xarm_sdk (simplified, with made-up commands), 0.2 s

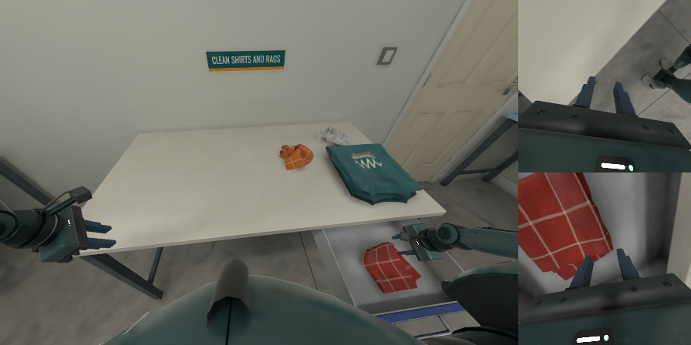R 340 -581 726, 32 1 -95, 95 -1 32, 44. L 368 352 961, 34 -18 -92, -83 -52 -21, 34. Base. Head -7 43. Camera 112 -10 1380, 73 -9 -68, -12 -99 0
right.set_servo_cartesian([340.1, -580.7, 725.7, 161.6, -0.6, 89.6])
right.set_gripper_position(336)
left.set_servo_cartesian([368.4, 352.0, 960.7, -167.5, -18.7, -62.3])
left.set_gripper_position(265)
base.move(0.0, 0.0, 0.0)
head.move(-6.9, 42.9)

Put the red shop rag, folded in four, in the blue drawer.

right.set_servo_cartesian([343.1, -577.6, 713.3, 161.6, -0.5, 89.6])
left.set_servo_cartesian([368.4, 351.6, 960.5, -167.5, -18.7, -62.3])
base.move(-0.1, 0.0, 0.0)
head.move(-7.0, 43.0)
